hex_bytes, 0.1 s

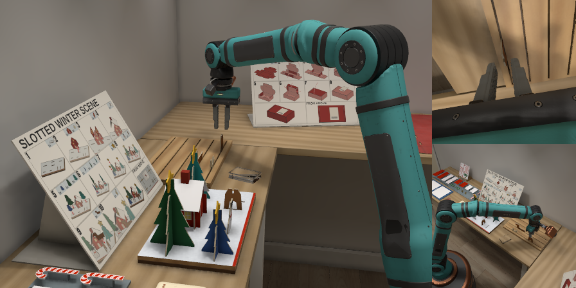R 17 445 1450, 0 100 0, -98 0 20, 22. Base. Camera 548, 0 33 94, 100 0 0

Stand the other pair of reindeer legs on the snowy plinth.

7F58218328667F5800CBE800800800
